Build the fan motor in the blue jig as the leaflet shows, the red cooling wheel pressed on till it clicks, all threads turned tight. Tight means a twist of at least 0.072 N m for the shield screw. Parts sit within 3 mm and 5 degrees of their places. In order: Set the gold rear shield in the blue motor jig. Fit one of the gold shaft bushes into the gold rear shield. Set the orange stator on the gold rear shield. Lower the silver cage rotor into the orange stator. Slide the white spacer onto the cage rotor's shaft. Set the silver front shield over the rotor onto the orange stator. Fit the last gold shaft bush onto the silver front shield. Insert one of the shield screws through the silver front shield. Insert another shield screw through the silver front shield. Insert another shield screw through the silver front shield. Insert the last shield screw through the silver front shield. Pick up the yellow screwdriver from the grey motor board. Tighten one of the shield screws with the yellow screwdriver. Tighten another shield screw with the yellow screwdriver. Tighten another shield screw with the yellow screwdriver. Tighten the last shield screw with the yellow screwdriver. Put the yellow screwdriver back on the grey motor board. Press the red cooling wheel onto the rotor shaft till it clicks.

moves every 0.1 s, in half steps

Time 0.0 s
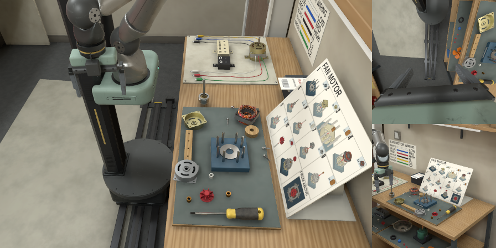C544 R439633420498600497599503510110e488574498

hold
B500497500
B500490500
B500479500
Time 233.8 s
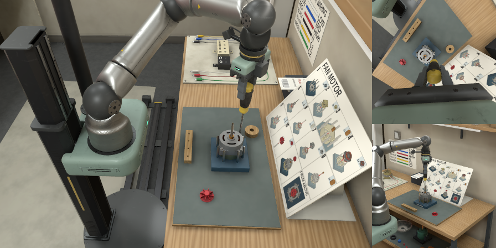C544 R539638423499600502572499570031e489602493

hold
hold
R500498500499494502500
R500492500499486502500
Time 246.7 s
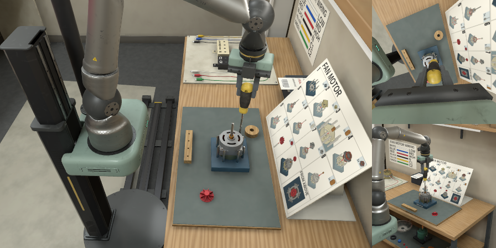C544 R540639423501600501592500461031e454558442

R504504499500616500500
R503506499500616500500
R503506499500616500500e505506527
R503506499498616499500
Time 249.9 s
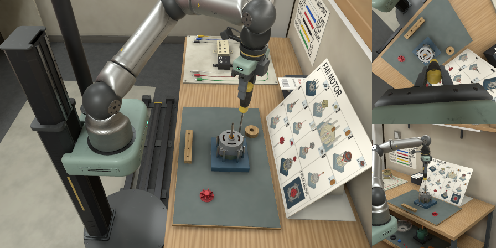C544 R539638423498600502559499581031e488601493

R500500500500428500500
R501500496500404500500
R499498497500394500500
R499498497501392498500e462450480
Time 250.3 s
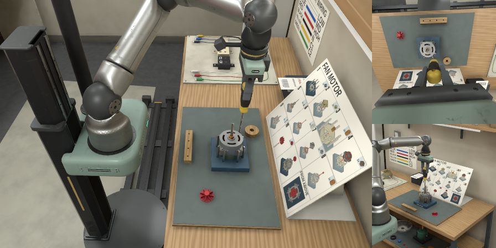C544 R539638423497600501500499600031e482591490

R501500498503392499500
R501500496502392501500
R501498496500392500500
R503498499500394500500
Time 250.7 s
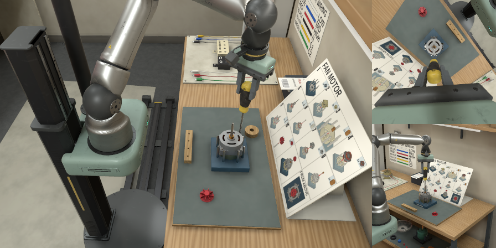C544 R540638422497600499419498559031e474580483

R503500499500394500500e465456460
R503500499500392500500
R502500501502392501500
R504498501502392501500
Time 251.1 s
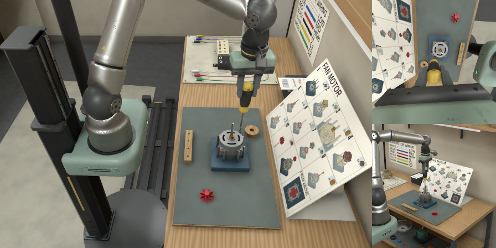C544 R540638422498600498400498491031e466570472

R504498499500392500500e469464444
R502500501501392498500
R501500503502394501500
R501498503502392501500e479478446
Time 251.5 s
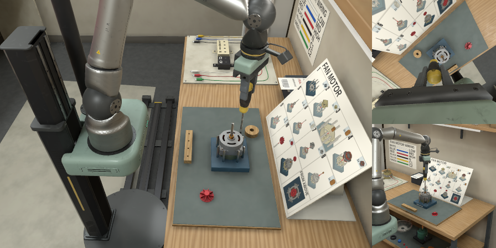C544 R541638422500600498448498414031e459562459

R503498503500392500500
R501500504500392500500
R499500502502394501500
R499500502502394501500e491492471
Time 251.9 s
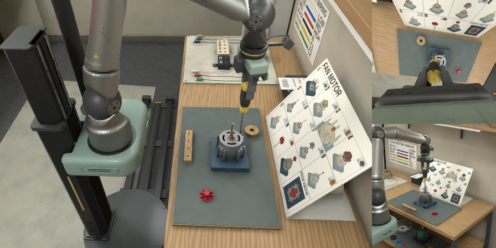C544 R541638423501600499528499404031e456559448

R499498504500392500500
R499500504500392500500
R497500501500392500500
R497500501502392501500
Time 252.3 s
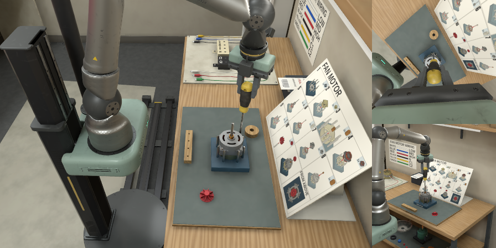C544 R541638423501600500585499447031e454558443

R496498501502392501500e499500491
R498498499500392500500
R497500501501392498500
R496500499500394500500
